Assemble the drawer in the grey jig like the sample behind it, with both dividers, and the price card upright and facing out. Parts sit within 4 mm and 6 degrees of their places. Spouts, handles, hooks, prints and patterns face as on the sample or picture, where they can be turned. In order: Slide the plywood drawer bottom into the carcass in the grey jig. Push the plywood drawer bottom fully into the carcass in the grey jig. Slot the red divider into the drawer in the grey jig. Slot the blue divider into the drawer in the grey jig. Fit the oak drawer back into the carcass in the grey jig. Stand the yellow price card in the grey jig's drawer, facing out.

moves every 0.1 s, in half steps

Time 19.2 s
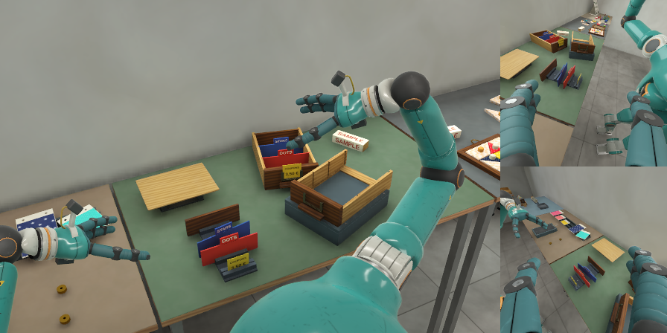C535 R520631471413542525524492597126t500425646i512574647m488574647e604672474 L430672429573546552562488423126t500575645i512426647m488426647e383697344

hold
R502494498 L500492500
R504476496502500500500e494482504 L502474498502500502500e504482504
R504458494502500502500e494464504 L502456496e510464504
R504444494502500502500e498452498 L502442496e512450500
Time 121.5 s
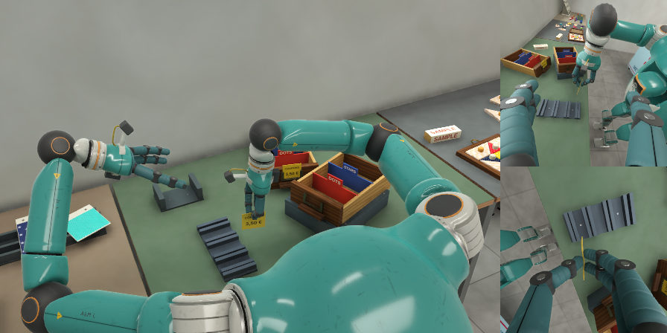C535 R496697479486599506487492599000t500492645i512507646m488507647e572659491 L451653463584545529538487408126t500575645i512426647m488426647e402676389

R553472539503536503500
R555484540500536504500
R555492540500536504500
R555498540501536503500
R555500540501536503500
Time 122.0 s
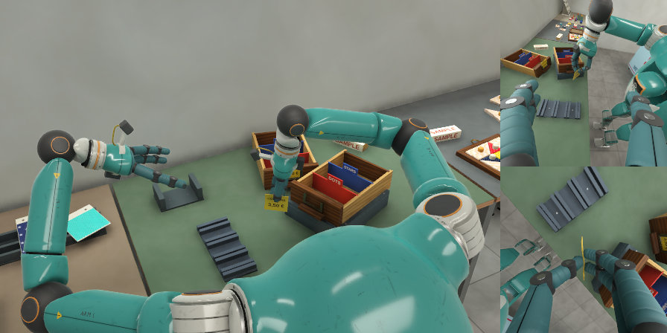C535 R511694490486598512521491597000t500492645i512507646m488507647e589657492 L451653463584545529538487408126t500575645i512426647m488426647e402676389

R553500539501536503500
R554500537503536503500
R555502540503536503500
R555502540501534503500
R553502539501534503500
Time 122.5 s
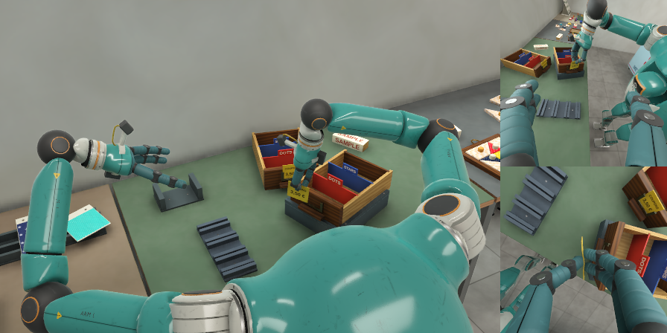C535 R524694500487598518550491586000t500492645i512507646m488507647e604656490 L451653463584545529538487408126t500575645i512426647m488426647e402676389

R551504538502536505500
R548508535502532505500
R542512529501526503500
R528512521500518500500
R517510512500512500500
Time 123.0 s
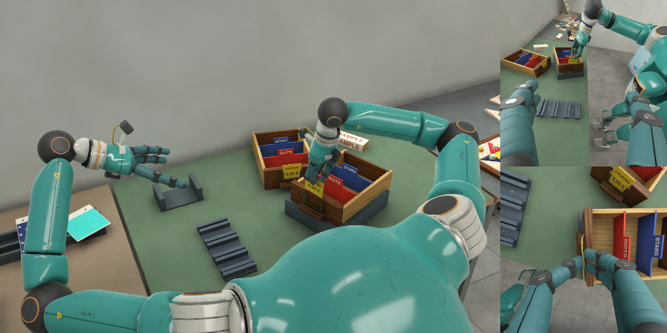C535 R536696508489597522571492570000t500492645i512507646m488507647e614656486 L451653463584545529538487408126t500575645i512426647m488426647e402676389

hold
R502502501
hold
hold
R498502499501500503500
R498506499501500507500
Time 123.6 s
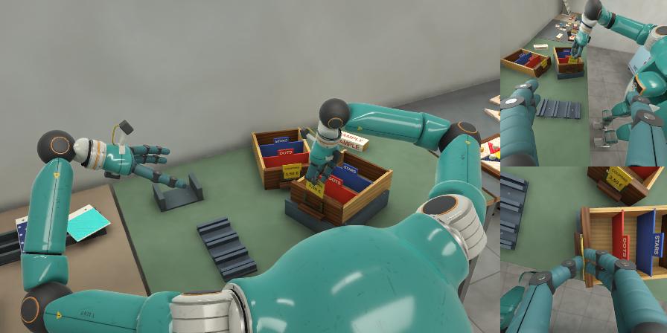C535 R537697509488597522573493568000t500492645i512507646m488507647e616657486 L451653463584545529538487408126t500575645i512426647m488426647e402676389

R498510499501500507500
R499510502503500503500
R501508503504498500500
R502506501
R502506501501498498500
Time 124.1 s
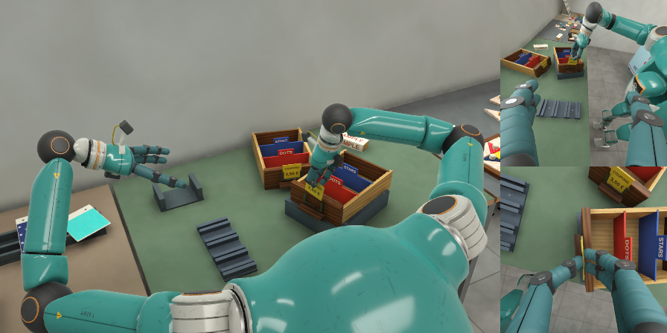C535 R537700509486596524572493569000t500492645i512507646m488507647e617658485 L451653463584545529538487408126t500575645i512426647m488426647e402676389

R501508503
R502510501
R503508499500504500500
R503504497500508500500
R501504498495508496500
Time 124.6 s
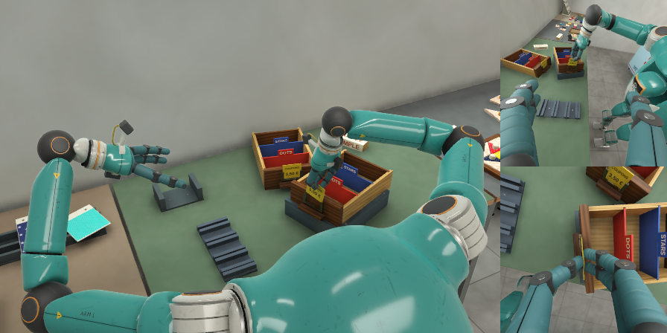C535 R538701509488596525574492566000t500492645i512507646m488507647e618659485 L451653463584545529538487408126t500575645i512426647m488426647e402676389

R496506505489504491500
R492506508488502488500
R492506508487500490500
R495506506489498495500
R498508505490496498500
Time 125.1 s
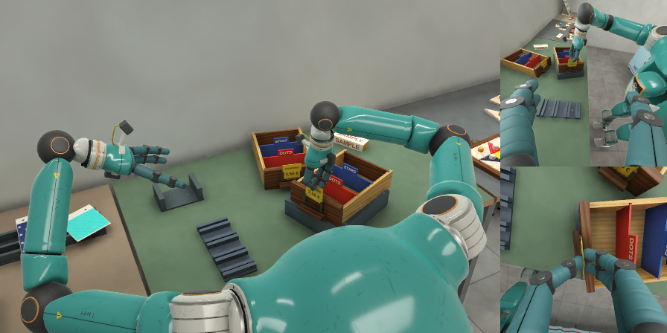C535 R536703511495599513574494567000t500492645i512507646m488507647e611659488 L451653463584545529538487408126t500575645i512426647m488426647e402676389

R499506502494496499500
hold
hold
R500506500
R500514500t500505499i500495498
